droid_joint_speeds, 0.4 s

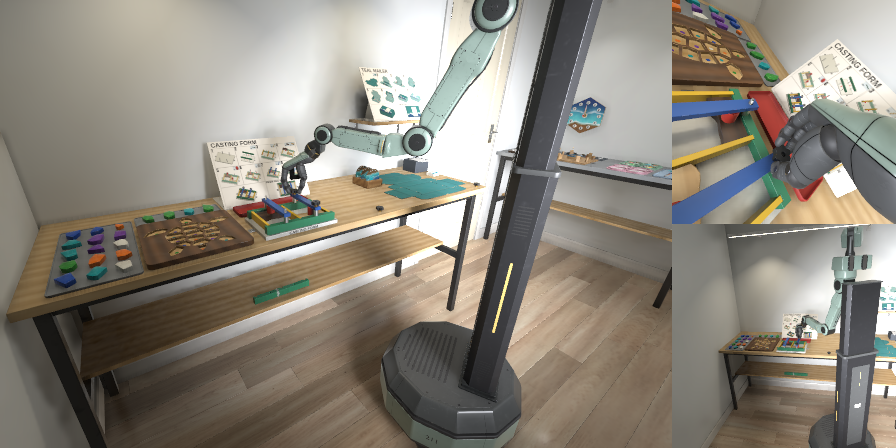R joints -11 19 78 -2 -59 4, 704 137 102, 2 1 -100, 99 14 2, 24, tips 20 34 148, 31 76 150, 8 77 150, -14 48 76. Torso joints 832. Base. Camera -39 1166 488, 43 -81 -39, -88 -47 1

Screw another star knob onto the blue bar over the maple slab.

[-0.27, 0.07, -0.11, -0.87, -0.28, 1.48, 0.93, -0.002, -0.002, 0.000, -0.001, -0.001, 0.000, 0.001, -0.001, 0.000, 0.000, 0.003, -0.010, 0.000, 0.000, 0.000, 0.000]
